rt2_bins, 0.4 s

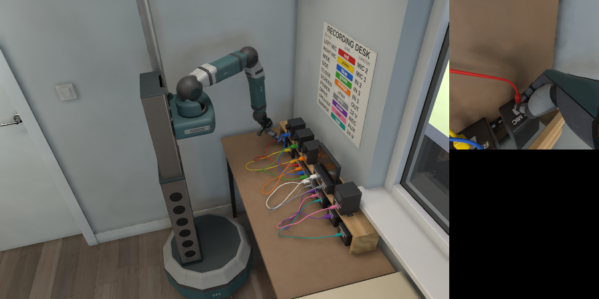R 542 196 46, 68 -34 -65, -7 85 -52, 0, tips 17 37 124, 16 58 125, 7 45 62. Base. Camera -13 -1339 1219, 12 79 -60, 97 -21 -9

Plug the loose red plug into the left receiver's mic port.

0 116 129 128 130 127 129 255 128 128 128 128 128 128 128 128 128 128 128 128
